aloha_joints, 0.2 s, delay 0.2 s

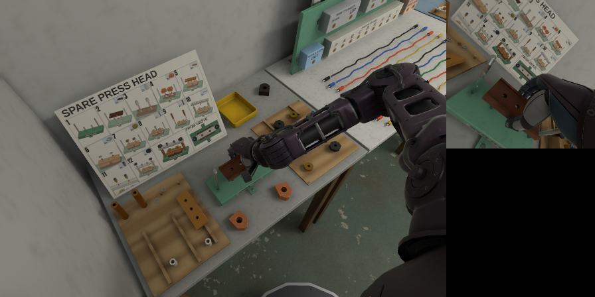R joints 10 71 -47 119 9 -65 94, 402 -339 80, 9 -2 -100, 86 -50 9, 47, tips 12 7 105, 18 66 105, 3 66 105, -11 67 102, -23 62 92. Torso joints 762. Base. Camera 248 50 741, 27 -51 -81, -92 -39 -6
[0.181, 1.245, -0.825, 2.076, 0.155, -1.129, 1.641, 0.58, 0.012, 0.007, 0.105, 0.018, 0.066, 0.105, 0.003, 0.066, 0.105, -0.011, 0.067, 0.102, -0.023, 0.062, 0.092, 0.762, 0.000, 0.000, 0.000]

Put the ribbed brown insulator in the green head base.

[0.209, 1.245, -0.868, 2.065, 0.144, -1.122, 1.659, 0.40, 0.012, 0.026, 0.103, 0.018, 0.054, 0.103, 0.003, 0.061, 0.104, -0.010, 0.065, 0.102, -0.023, 0.062, 0.092, 0.761, 0.000, 0.000, 0.000]
